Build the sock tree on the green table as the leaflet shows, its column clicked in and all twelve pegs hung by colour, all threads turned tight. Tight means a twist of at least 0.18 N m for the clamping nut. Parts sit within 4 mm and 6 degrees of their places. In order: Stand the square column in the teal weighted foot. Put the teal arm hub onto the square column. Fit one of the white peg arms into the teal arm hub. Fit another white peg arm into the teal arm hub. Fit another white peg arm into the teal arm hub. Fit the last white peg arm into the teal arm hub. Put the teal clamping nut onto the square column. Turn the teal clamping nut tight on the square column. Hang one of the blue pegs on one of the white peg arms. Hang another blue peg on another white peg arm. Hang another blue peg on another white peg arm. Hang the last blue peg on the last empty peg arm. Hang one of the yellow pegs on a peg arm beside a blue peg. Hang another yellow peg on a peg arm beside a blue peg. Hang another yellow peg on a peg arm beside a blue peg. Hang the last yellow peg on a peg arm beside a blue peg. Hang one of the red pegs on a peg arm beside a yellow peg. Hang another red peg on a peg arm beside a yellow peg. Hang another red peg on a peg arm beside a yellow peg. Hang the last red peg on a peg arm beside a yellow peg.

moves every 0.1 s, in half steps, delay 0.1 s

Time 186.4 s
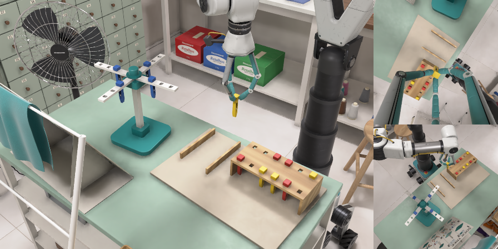C537 R523660497501600500564500577016t500487698i514507699m487506699e495577581

R349416556500488502500
R349416554502488502500e495480580
R349416554502488502500e499480569
R349418554502488502500e501482557
R353432554502490500500e501490545
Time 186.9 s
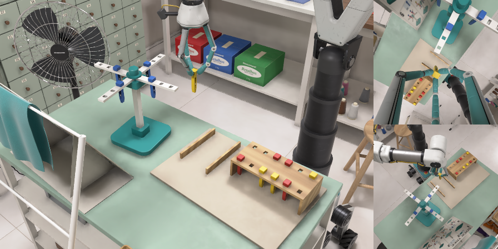C537 R493645507500600500557500582016t500487698i513507699m487506699e494574597

R366454550500492500500
R402490538500494500500
R444520521500496502500
R476530510
R496524501
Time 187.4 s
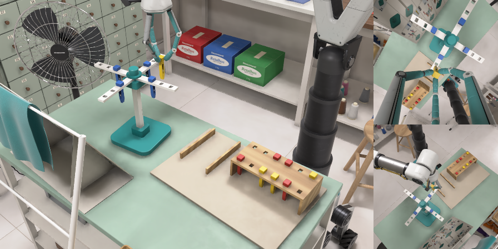C537 R474642514501600500554500584016t500487698i513507699m487506699e494575601

hold
hold
hold
Rt500505499m512496496
hold
hold
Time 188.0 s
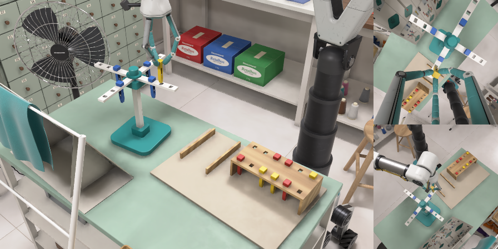C537 R474644514500600500554500584016t500487698i514507699m487506699e494576601

R504498501
R504500503
R505502505
R505504505
R506512503
R504518501
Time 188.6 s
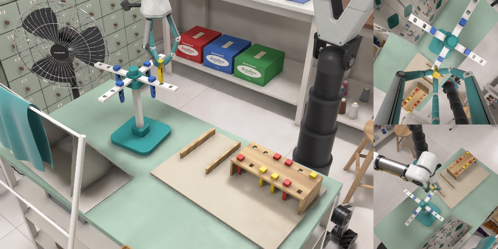C537 R474645515500600500554500584016t500487699i514507699m487507699e493576602

R504516501
Ri487496496
hold
hold
hold
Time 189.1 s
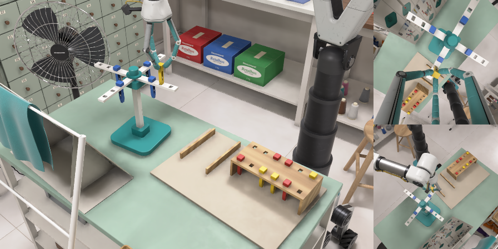C537 R474647515500600500554500584016t500487699i513507699m487507699e493577602

R502524498
R503548496
R503574496
R503580496
R502562498
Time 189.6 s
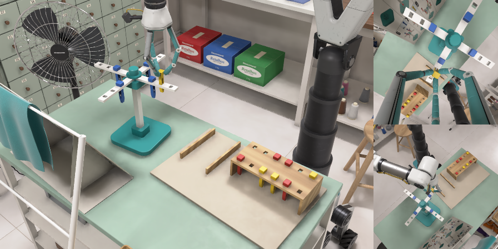C537 R474656514500600500554500584016t500487699i513507699m487507699e492581602

hold
hold
hold
hold
hold
Rt500502499i494498498m507498498
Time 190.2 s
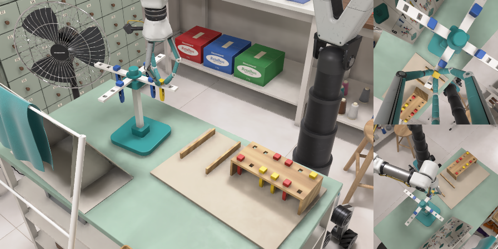C537 R474661514500600500554500584016t500487699i513507699m487507699e492583602

R504496499t500501500i500500501m500500501
R504494499t500499500i501501500m499500500
Rt500498500i501501500m499501500
R504492501t500497500i501501499m498501499
R504486501t500497500i502501500
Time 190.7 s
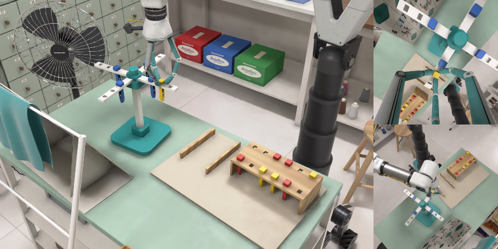C537 R474661514500600500554500584020t500485699i515508699m485508699e492583602

R506466499t500491501i507504500m493505500
R515448492e505474497
R546454467500502500500t500493500i505503500
R583476441500504500500t500497500
R615508420502506500500m499501500
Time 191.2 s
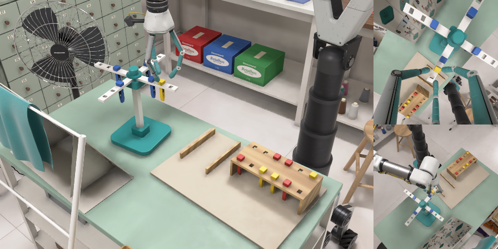C537 R479654511500600499554500584038t500475699i522512699m478512699e493579599

R631532407502508500500
R638546404500510500500
R640552404500510500500
R640554404500510500500e520514394
R640554404498510500500
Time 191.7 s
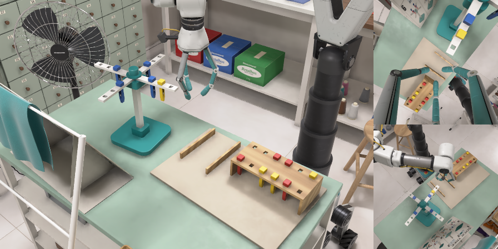C537 R504662493500600500559500580039t500474699i522512699m478513700e495581580

R640556404498510500500
R640556404498510500500
R640556404498510500500
R638558404500510500500
R633570409500510500500
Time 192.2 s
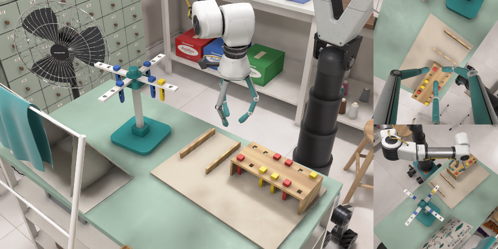C537 R530674474500600500565500576039t500474699i522512699m478513700e503585557

R621584417500508500500
R594600437498506500500
R564606458498504500500
R536596480
R518576491
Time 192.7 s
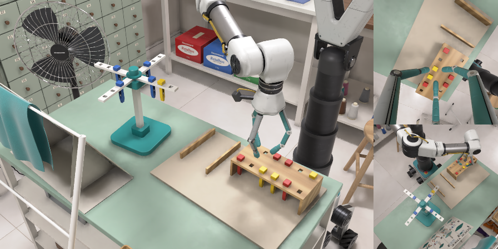C537 R547692462500600501568499574039t500474699i522512699m478513700e513596541

R507548497e505526495
Re502510498
hold
R504500501
hold
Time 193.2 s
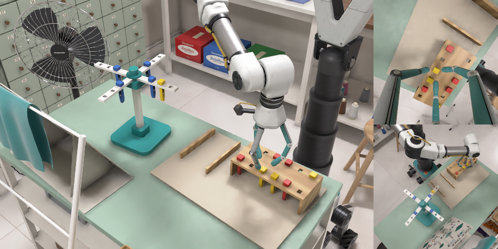C537 R547698462500600500568500573039t500474699i522512699m478513700e513598540

hold
R504522501t500502500i498499500m502498500
R504542501498502502500t500505500i496498500m504497500
R504548501i496498500
R502536500t500505500i496498500m504498500
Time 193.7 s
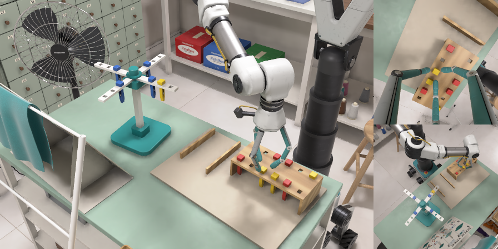C537 R547703462500600500568500573031t500478699i519511699m481511699e514601539

R502520498500500500500t500505500i496498500m504498500
Rt500505500i496498500m504498500
Rt500505500i496498500m504498500
Rt500505500i496498500m504498500
Rt500505500i500501500m504498500
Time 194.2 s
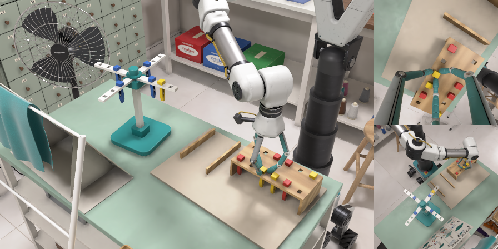C537 R547706462500600500568500573019t500486699i515508700m486508700e514603539

Rt500501500i499499500m501499500
Rt500504498i492496497m507496497
R504494501t500508497i486492495m512493495
R504468501i487493496m511494496
R504436501i489494496
R502394500
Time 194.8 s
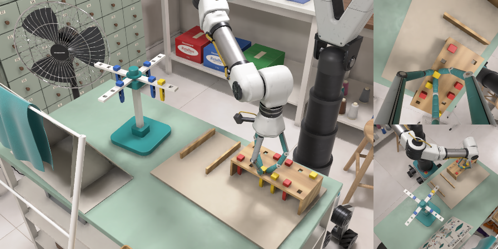C537 R547704462500600500568500573015t500488699i514507699m487507699e514601539

R502364500
R500344502
R492336509
R467342527500498500500
R435354548m511496496
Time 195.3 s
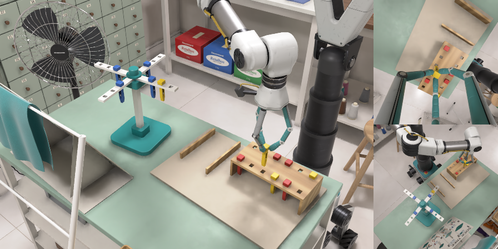C537 R546678462500600499568501573015t500488699i514507699m487507699e511586544

R399382572500496500500
R376408589502494500500e442458614
R360428598502494500500e442470626
R357436602502492500500e451474624
R357440602
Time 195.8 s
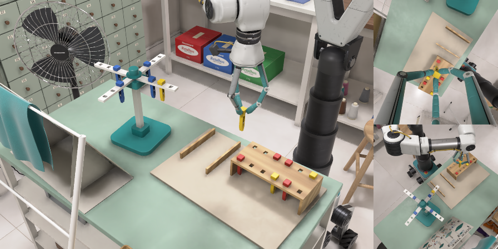C537 R525657476500600499566501575015t500488699i514507699m487507699e500577565

R357440604502492500500
R355442601502494500500
R355442601502492500500t500506498i488495496
R355442601502492500500
R355442603502492500500
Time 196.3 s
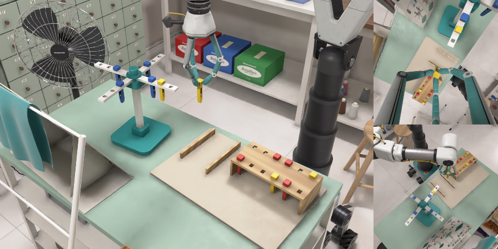C537 R497646496500600499562500578015t500488699i514508699m487507699e495575588

R355440603502494500500e494490582
R355440603502494500500e500486575
R355440603500494502500e500488563
R355440601500492502500
R355442603
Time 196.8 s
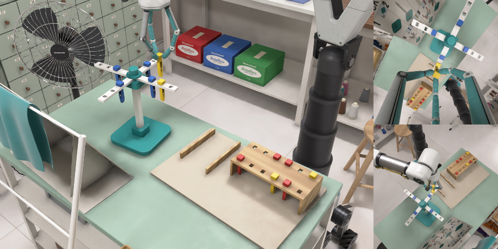C537 R468635516501600499559500581015t500488699i514508699m487507699e494573602

R355444603502494502500
R355458603502494502500
R359480600502494502500t500507498i487494496m513496496
R382530586502494502500t500508497i486493495m514495495
R409576568t500509497i484493494m516494494
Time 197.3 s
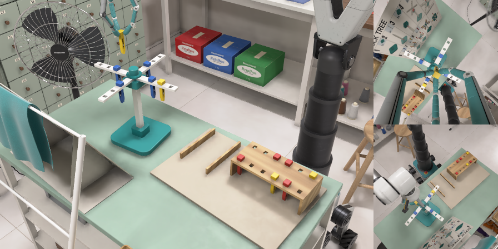C537 R439628535501600499555500583015t500488699i514508699m488507699e494573604

R444594543i483492494m516493494
R472586522t500507498i485493495m514494495
R492556509t500505498i487495495m511495496
R502532502
hold
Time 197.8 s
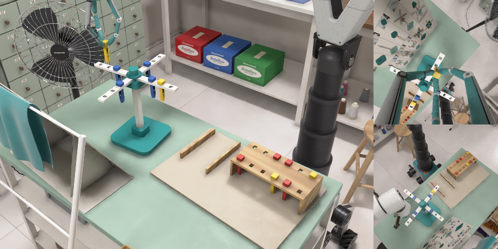C537 R429643543500600500554500584015t500489698i514508699m487507699e493580606

Ri488495496m512496496
hold
hold
hold
R506500499
R506504501
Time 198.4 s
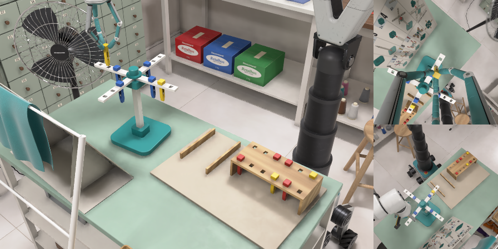C537 R429644543500600500554500584015t500488698i513508699m487507699e493580606

R506512501
R506518501
R506516499
R504510499
hold
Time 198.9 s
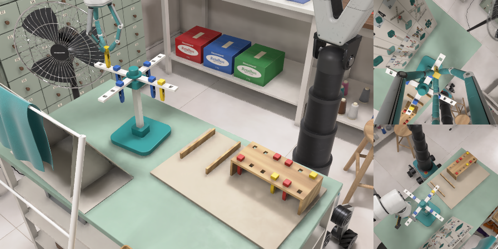C537 R430647543500600500554500584015t500488698i513508699m487507699e493581607

hold
hold
R504522501
R504548499t500504499i487494495m513496496
R502572498
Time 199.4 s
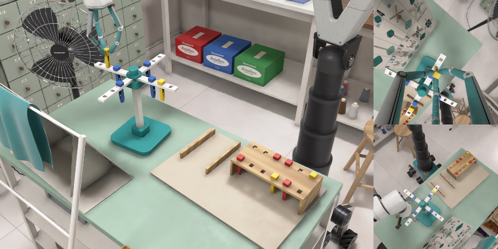C537 R430650542500600500554500584015t500488698i513508699m487507699e492583607

R502578498
R502560498
R504534499
hold
hold
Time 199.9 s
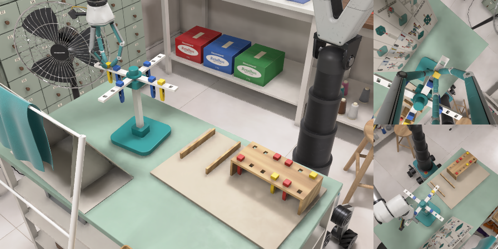C537 R429661542500600500554500584015t500488699i514508699m487507699e492587607

hold
R504498501
Rt500503499i490496497m510497497
R504496501t500501500i497499499m503499499
Rt500499500i501500500m499500500
R504494501t500499500i501501500m499501500e499494492
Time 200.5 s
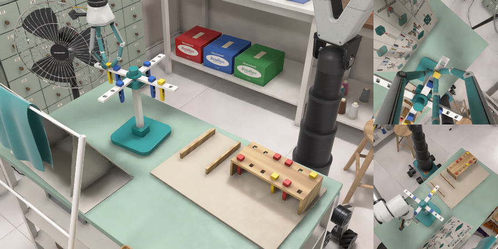C537 R429661542500600500554500584017t500487699i515508699m486508699e492588607

Rt500498500i501501500m499501500
R504490499t500497500i502501500m498502500
R504484499t500493500i505503500m495503500
R504464499t500490500i507504500m493504500
R509438497i505503500
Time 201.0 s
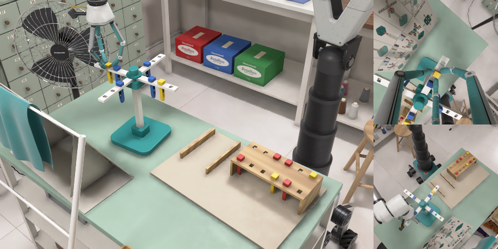C537 R429659542500600500554500584030t500479699i520511699m481511699e492586607

R527404484t500495500m496502500
R550386470
R585406443500502500500
R614444424500504500500
R635490409t500500501
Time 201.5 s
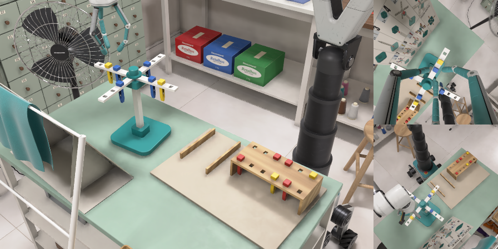C537 R439643535499600500555501584039t500474699i522513699m478513699e493579607

R642520404500506498500
R644538403500506498500
R646544403500506498500e498508465
R646546403500506498500e498506451
R646548403500506498500
